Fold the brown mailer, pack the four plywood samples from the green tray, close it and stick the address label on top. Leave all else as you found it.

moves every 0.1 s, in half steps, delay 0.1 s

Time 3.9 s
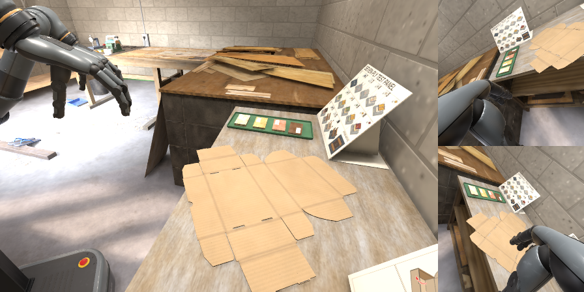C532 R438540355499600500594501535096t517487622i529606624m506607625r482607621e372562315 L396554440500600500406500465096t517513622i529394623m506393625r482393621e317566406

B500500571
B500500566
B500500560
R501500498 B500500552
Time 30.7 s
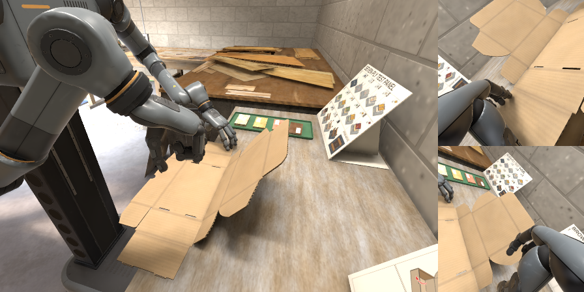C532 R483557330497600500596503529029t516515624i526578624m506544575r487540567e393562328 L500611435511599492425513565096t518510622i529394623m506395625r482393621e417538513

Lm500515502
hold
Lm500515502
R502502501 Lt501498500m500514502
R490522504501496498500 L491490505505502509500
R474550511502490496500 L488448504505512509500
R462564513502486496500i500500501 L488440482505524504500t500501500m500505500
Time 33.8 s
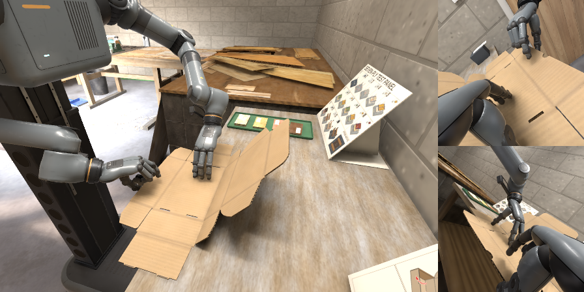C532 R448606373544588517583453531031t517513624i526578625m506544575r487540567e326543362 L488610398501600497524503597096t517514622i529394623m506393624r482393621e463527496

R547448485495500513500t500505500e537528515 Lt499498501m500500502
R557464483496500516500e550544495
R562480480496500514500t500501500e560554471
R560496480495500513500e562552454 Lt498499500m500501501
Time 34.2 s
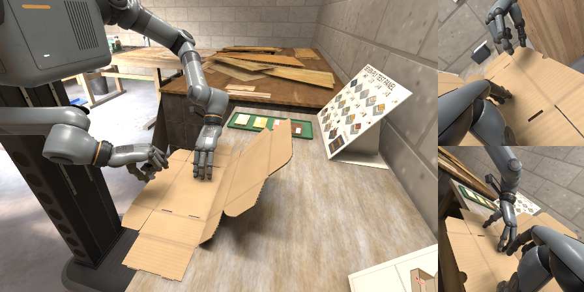C532 R457596370534593514587463533029t517515624i526578625m506544575r487540567e334549365 L489610398501600497523503597096t518513622i529394623m506392625r482393621e463527496

R558508481495500513500e562546445
R550514484496500509500e553534444 Lm500501501
R538518487497500507500e540524450
R502506496499500502500e500502452 Lt498499500
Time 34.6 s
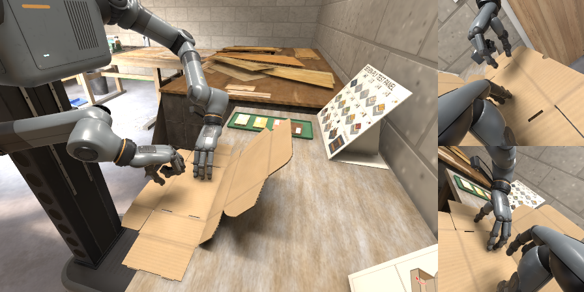C532 R468597366526596510590472534029t517515624i526578625m506544575r487540567e347559354 L489610398501600497523503597096t518513622i529394623m506392625r482393621e462527496

R459486505502500494500e451476462 Lm500502501
R427490509e419456486 Lt498498500
R408510512e409442501
R433514509e433454505 Lt498497501
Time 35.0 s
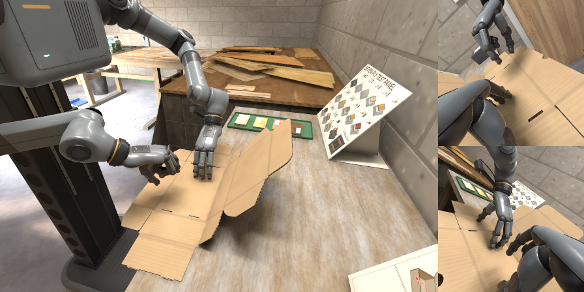C532 R461596367527596511590471534029t517515624i526578625m506544575r487540567e340555347 L489610398501600497523503597096t517513622i529394623m506392625r482393621e462527496

R474508504500500500500e473480502 Lt498496501
Lt498496501
Lt498496501
Lt498495501m500503501
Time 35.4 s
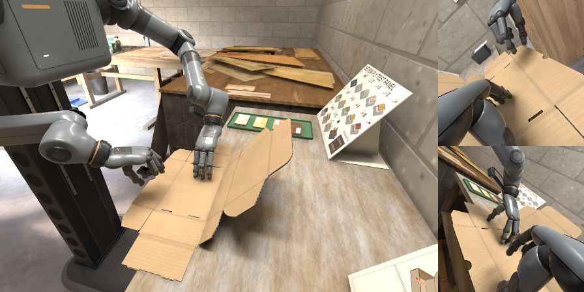C532 R452598368527596510590471534029t517515624i526578625m506544575r487540567e331549347 L489610398501600497523503597096t517513622i529394623m506392625r482393621e462527496

hold
R501500498 Lt498494501
R502500496
Lt499494501m500504501
hold
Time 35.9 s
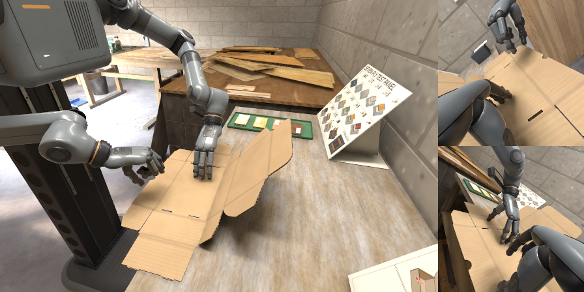C532 R452598368527596510590471534029t517515624i526578625m506544575r487540567e331549347 L489610398501600497523503597096t517511622i529394623m506391624r482393621e462527496

Lt499497500m500505501
hold
Lm500506501
Lt499496501m500506502
hold
Lm500506502
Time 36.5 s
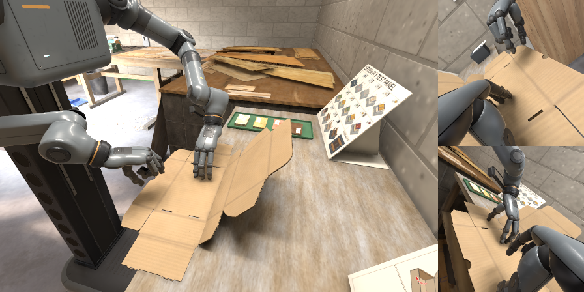C532 R452598368527596510590471534029t517515624i526578625m506544575r487540567e331549347 L489610398501600497523502597096t517512621i529394623m506392624r482393621e463527496

Lm500506502
hold
Lt500495501
Lm500506502
hold
Lm500507502
hold
hold
hold
Lm500508502
hold
hold
Lt500496501
hold
Lm500508502
Lt501496501
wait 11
Lm500508501
hold
hold
hold
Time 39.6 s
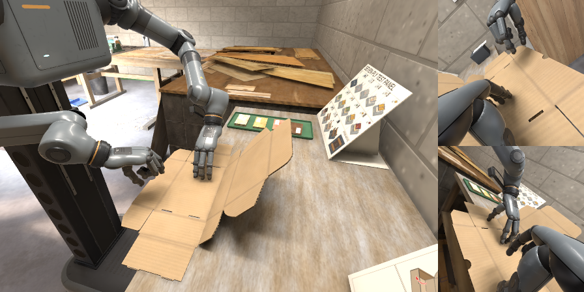C532 R452598368527596510590471534029t517515624i526578625m506544575r487540567e331549347 L489610398501600497524502597096t517511622i529394623m506393624r482393621e463527496

hold
hold
hold
Lm500508502
hold
hold
Lm500509502
hold
hold
hold
Lm500509503
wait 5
Lm500508501
hold
hold
hold
hold
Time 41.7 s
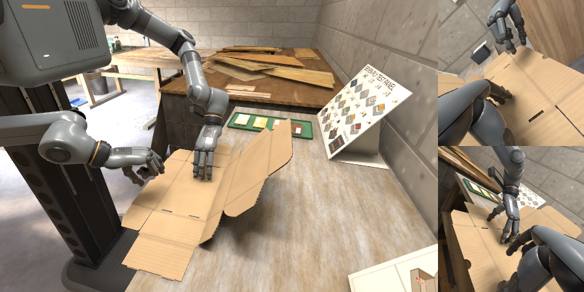C532 R452598368527596510590471534029t517515624i526578625m506544575r487540567e331549347 L489610398501600497524503597096t517511622i529394623m506393625r482393621e463527496

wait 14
Lm500507502
hold
hold
hold
Lm500507501
hold
hold
hold
hold
hold
hold
hold
hold
hold
hold
hold
Lm500508502
hold
hold
hold
hold
hold
hold
hold
hold
hold
hold
hold
Lm500508503
hold
hold
Lm500507502
hold
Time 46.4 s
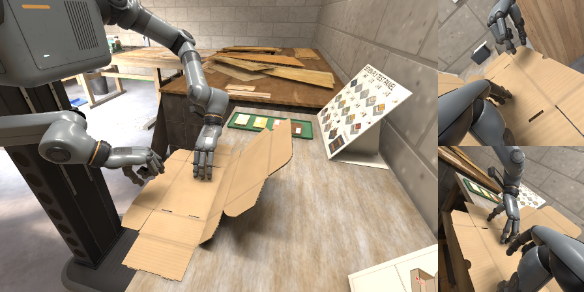C532 R452598368527596510590471534029t517515624i526578625m506544575r487540567e331549347 L489610398501600497524503597096t517511622i529394623m506393625r482393621e463527496

Lm500507501
hold
hold
hold
hold
hold
Lm500507501
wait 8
Lm500507502
hold
hold
hold
R486508503505496489500
R469514507508492480500
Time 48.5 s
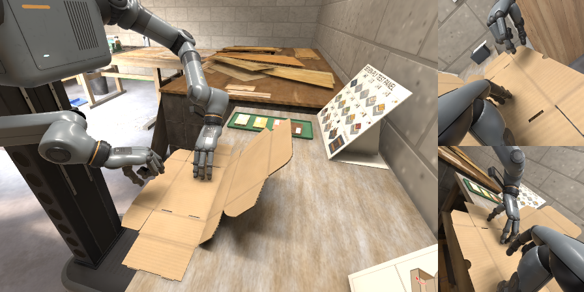C532 R452598368528595511589469534029t517515624i526578625m506544575r487540567e331549347 L489610398501600497524503597096t517511622i529394623m506393625r482393621e463527496

R463514506512490477500
R463514506512490477500
R464516504512490477500
R467518506511492479500
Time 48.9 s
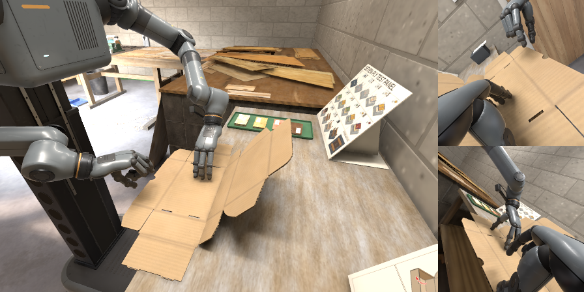C532 R444601370544588521579452537029t517515624i526578625m506544575r487540567e325540333 L489610398501600497524503597096t517511622i529394623m506393625r482393621e463527496

R478528502510496480500
R490536502510498480500
R496540500510498482500
R498540499509500484500
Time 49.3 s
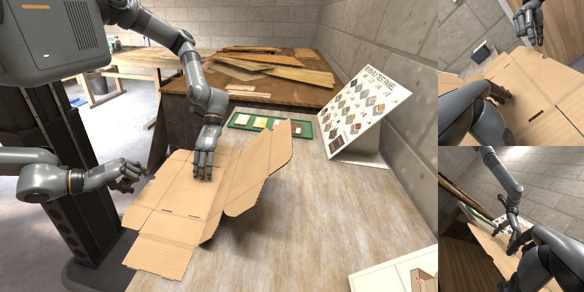C532 R440607371556578529569437535029t517515624i526578625m506544575r487540567e328536319 L489610398501600497524503597096t517511622i529394623m506393625r482393621e463527496

R515528495506500490500
R532516491
R541506491 Lt501497501
R539496490499500502500
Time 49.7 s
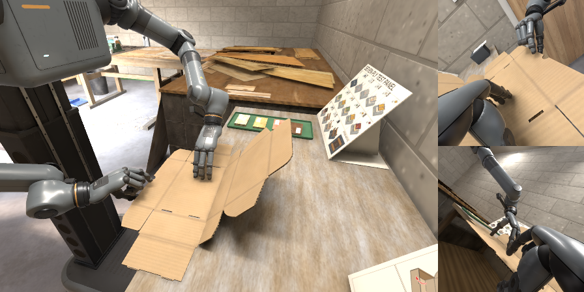C532 R444612369561573531565431533029t517515624i526578625m506544575r487540567e336540314 L489610398501600497524503597096t517511622i529394623m506393625r482393621e463527496

R528474494497500507500
R517454501493500512500
R519446501491500516500
R529446499490500520500 Lt501497500
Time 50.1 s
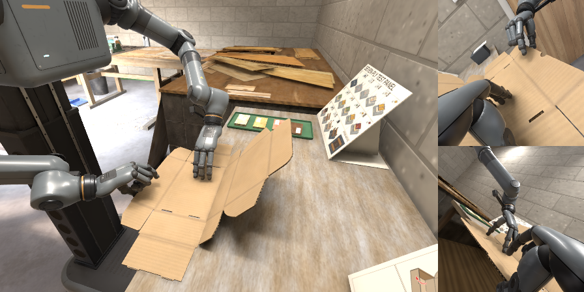C532 R449605368556578529569437535031t517513624i526578625m506544575r487540567e335541316 L489610398501600497524503597096t517511622i529394623m506393625r482393621e463527496

R544448494489500521500
R554454490486500522500t500505500
R564466487486500524500t500506500e541554547 Lt501496501
R568482487488500523500t500508500e562558532
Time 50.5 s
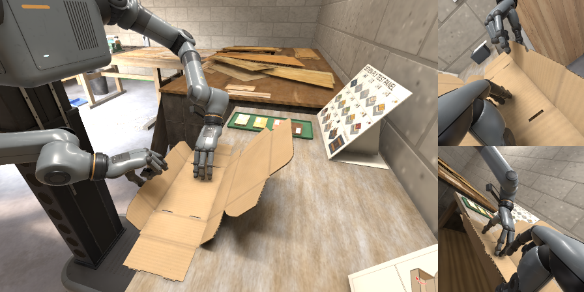C532 R458596367542588522579453540034t517510624i526578625m506544575r487540567e334546325 L489610398501600497524502597096t518511621i529394623m506393625r482393621e463527496

R567498489489500521500t499509499e574552514
R563512489490500520500t499510499 Lt499496501
R551520491490500518500t499510499
R535520495493500512500t499509499
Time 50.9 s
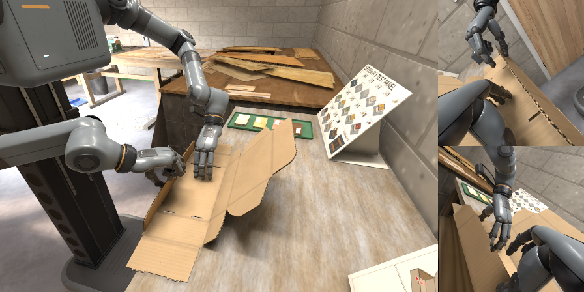C532 R470596364527595515585469543031t517513624i526578625m506544575r487540567e349557329 L489610398501600497523503597096t518511622i529394623m506393625r482393621e463527496

R496502500497500503500 Lm500506501
R453488504500500496500 Lt498496501
R422498505502500494500
R412516504
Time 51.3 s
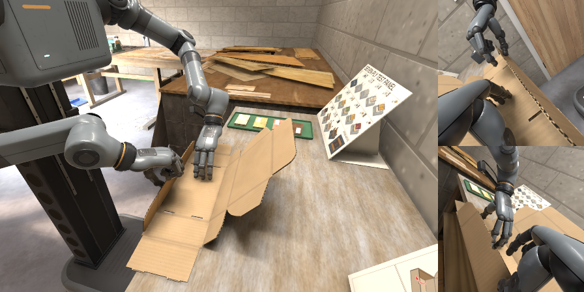C532 R465596364525596513586471543025t517520623i526578625m506544575r487540567e349557330 L489610398501600497523502597096t518511622i529394623m506393624r482393621e463527496

R444516505t499500500
R483508504t500496501 Lm500506502
R502504501t500494501
Lt498496501
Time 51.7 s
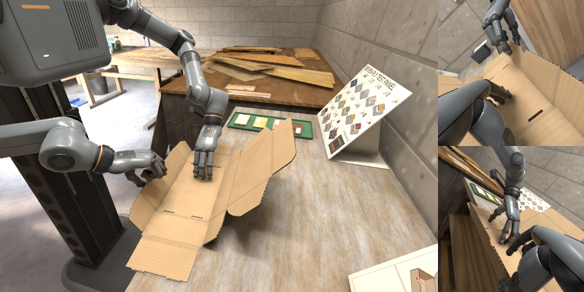C532 R455598364526596513585470543025t516519623i526578625m506544575r487540567e337550330 L489610398501600497523502597096t518510622i529394623m506393624r482393621e463527496

hold
hold
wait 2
Lt498497500
Lm500505501
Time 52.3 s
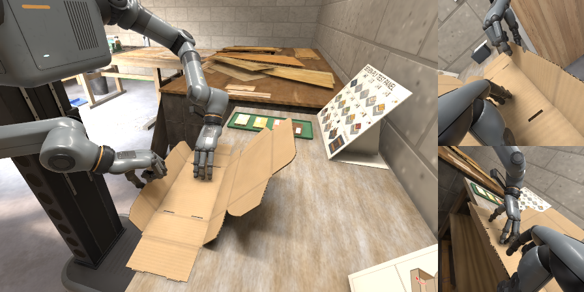C532 R455598364526596513585471543029t516515624i526578625m506544575r487540567e337550330 L489610398501600497523503597096t518510622i529394623m506393625r482393621e463527496

hold
hold
hold
Lt497498500
Lm500506502
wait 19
Lt498498500
Lm500505501
hold
hold
hold
hold
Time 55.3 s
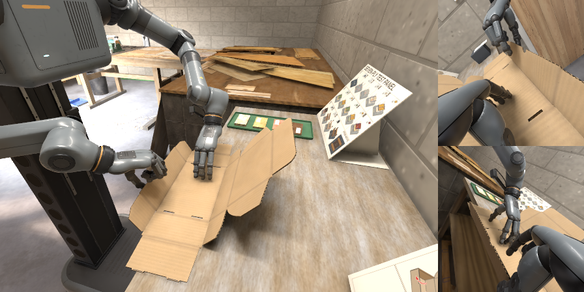C532 R455598364526596513585471543029t516515624i526578625m506544575r487540567e337550330 L489610398501600497523502597096t517510621i529394623m506393624r482393621e463527496

hold
hold
hold
hold
hold
hold
Lm500506502
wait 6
R493508469501512498500
R486514440502526494500
R481516431503530493500
R481516431501530492500
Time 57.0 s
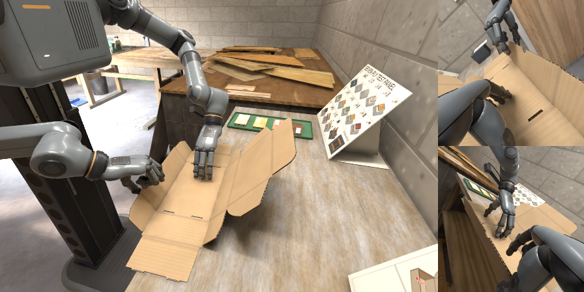C532 R454599358529595512589469534029t516515624i526578625m506544575r487540567e332547333 L489610398501600497523502597096t517510621i529394623m506393625r482393621e463527496

R483516432501532492500
R489516437500530494500
R516524457500522496500
R544526477500512500500 Lm500506501
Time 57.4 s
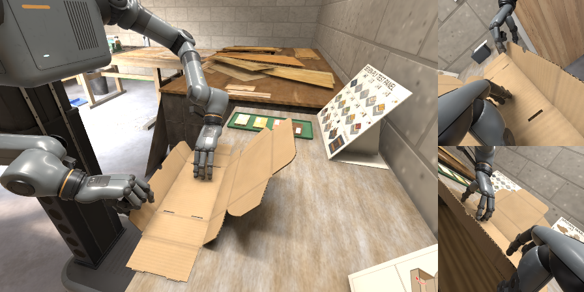C532 R450602343537593505592463513029t516515624i526578625m506544575r487540567e326543342 L489610398501600497523503597096t517510621i529394623m506393625r482393621e463527496

R557506487500502504500e549544507
R558482491499494508500
R556472506498484510500 Lt499497501
R557470519497476512500
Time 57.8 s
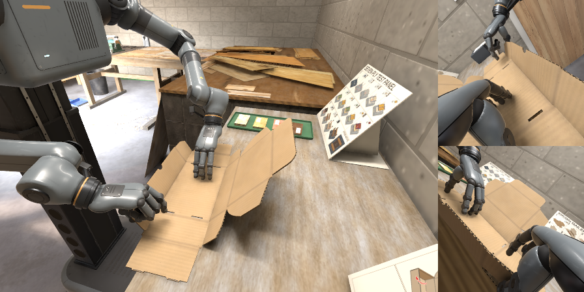C532 R460604339535594505593465510029t516515624i526578625m506544575r487540567e335551343 L489610398501600497523502597096t517510621i529394623m506393624r482393621e463527496

R555476540497472512500
R545484558495472511500
R528496568495476513500t501502500 Lm500505502
R512504570497482512500t501503500
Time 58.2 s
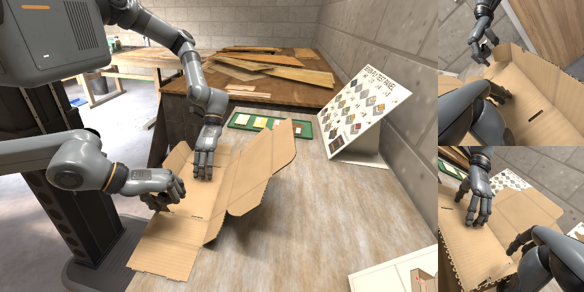C532 R471599347525596508592474529031t516513624i526578625m506544575r487540567e349557331 L489610398501600497523502597096t517511621i529394623m506394624r482393621e463527496

R499512560500490506500 Lm500504502
R489516547
R484516532500504500500
R489512515500508500500t502501500
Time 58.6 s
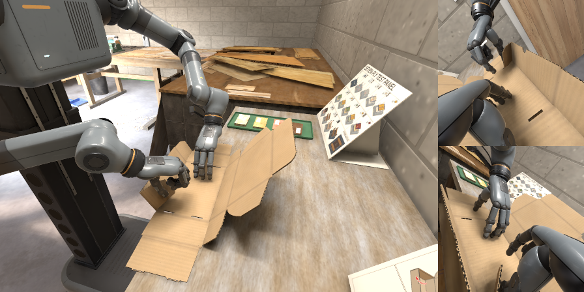C532 R471601360519598508590479538029t516515624i526578625m506544575r487540567e353560333 L489610398501600497523503597096t517510622i529394623m506393625r482393621e463527496

R508496480500510500500
R525482445502508501500
R520486426505506509500e521498459 Lm500505501
R507498421509504515500t499499500e519494449
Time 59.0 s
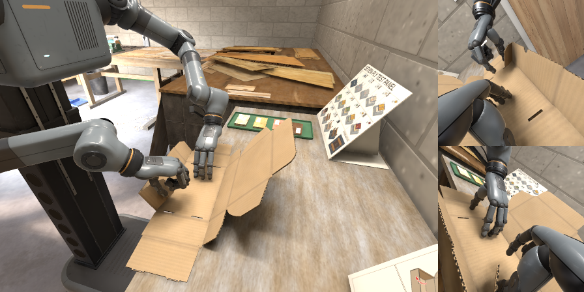C532 R472600357520598507592479532028t518516624i526578625m506544575r487540567e353560335 L489610398501600497523502597096t517510622i529394623m506393625r482393621e463527496

R502504423510502517500e519490443
R499504424509502519500
R500504422509502519500
R504506424509502519500t500499500
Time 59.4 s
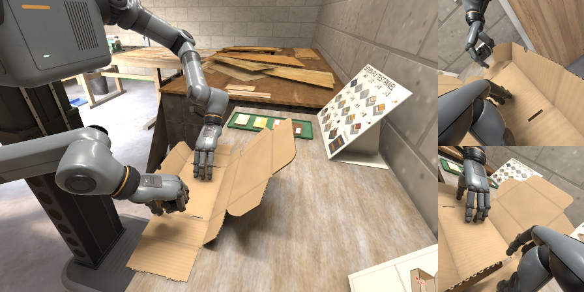C532 R472600340508599514595488528028t517516624i526578625m506544575r487540567e357558323 L489610398501600497523502597096t517510622i529394623m506393625r482393621e463527496

R520510426513506521500
R538518429516510524500
R545520432518512525500
R548520436516514524500
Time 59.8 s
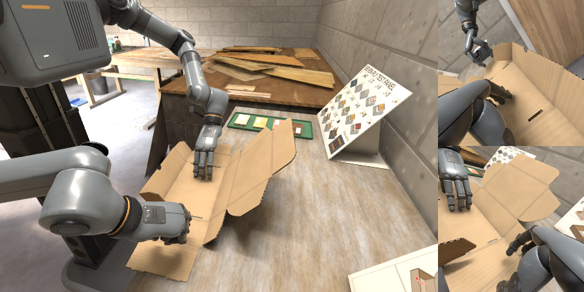C532 R475602324493597524597501524029t517515624i526578625m506544575r487540567e367555313 L489610398501600497523502597096t517510622i529394623m506393625r482393621e463527496

R566520456518514525500 Lm500504501
R580520484518512525500
R557520530509508519500
R517516563502508512500
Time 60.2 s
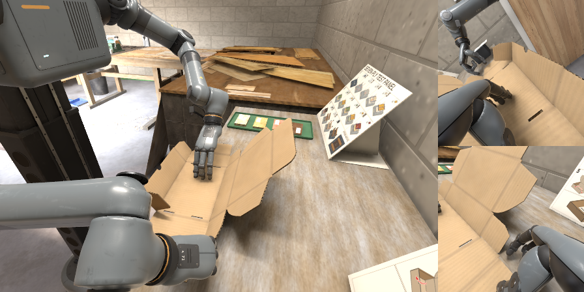C532 R488606315478589539597517516029t517515624i526578625m506544575r487540567e388554308 L489610398501600497523502597096t517510622i529394623m506393624r482393621e463527496

R479498552497512501500
R456480527498516495500
R450470527499518491500 Lt498498500
R456468543500520489500e419516538
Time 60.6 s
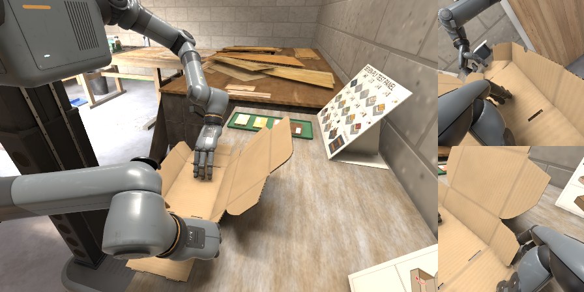C532 R486606325479588542598520507029t517515624i526578625m506544575r487540567e384557312 L489610398501600498523502597096t517510622i529394623m506393624r482393621e463527496

R469472559500520489500i500499499
R485480567500514489500
R504494569500506489500i500499499
R517506563500498489500i500499500
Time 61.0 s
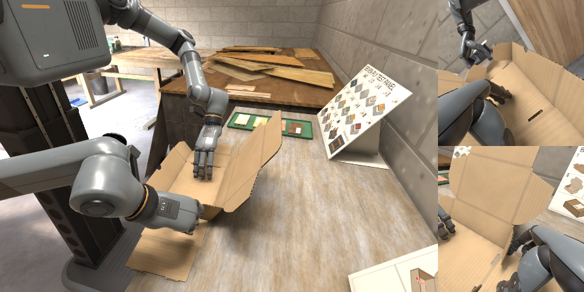C532 R479600337493590543599511493029t517515624i526578625m506544575r487540567e369560321 L489610398501600497523502597096t517510622i529394623m506393624r482393621e463527496

R529516551499494493500
R535522536499492497500 Lm500504502
R532520522500490500500
R521514507502490501500i500501500 Lt499498501
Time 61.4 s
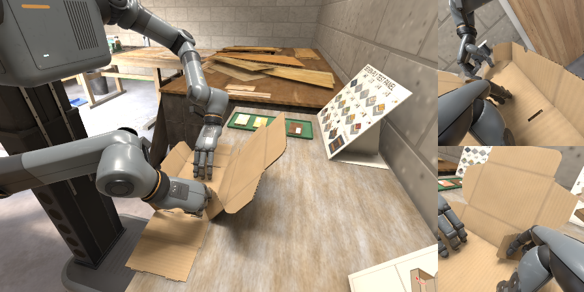C532 R484602348496591542600506496028t517515624i526576625m506544575r487540567e373562326 L489610398501600497523502597096t517510622i529394623m506393624r482393621e463527496

R491494481502486501500
R463476459498482499500
R457476452494480489500i500501500 Lt500498500
R466482458492478482500 Lm500504501
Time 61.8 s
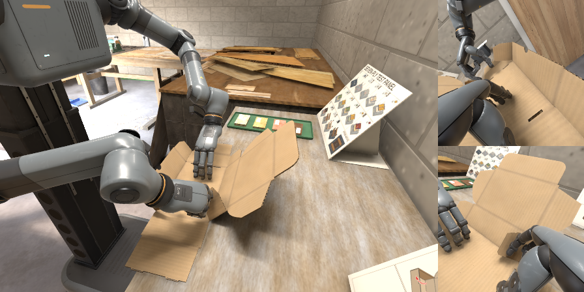C532 R482601345492591542600506507029t517515624i526577625m506544575r487540567e373560321 L489610398501600497523503597096t517510622i529394623m506393625r482393621e463527496

R482492475495486487500
hold
hold
Lm500504501
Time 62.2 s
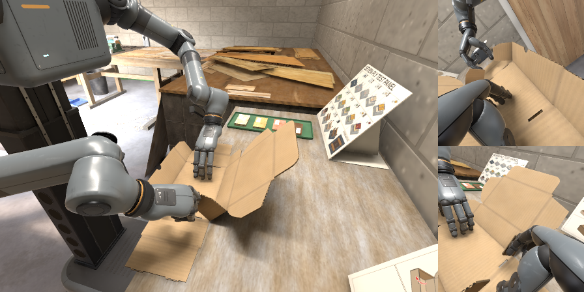C532 R477599339497593537599497517029t517515624i526577625m506544575r487540567e367557316 L489610398501600497523502597096t517510622i529394623m506393625r482393621e463527496

hold
hold
hold
R486494481496488490500
R471488464492478477500e459478479
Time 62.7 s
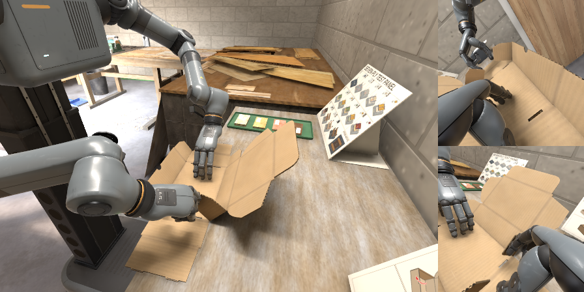C532 R477599339497593537598496518029t517515624i526577625m506544575r487540567e367557316 L489610398501600497523502597096t517510622i529394623m506393624r482393621e463527496

R466488456489476474500e453474478
R466490458491476475500e458472476
R470500464495474476500
R473512467500472480500
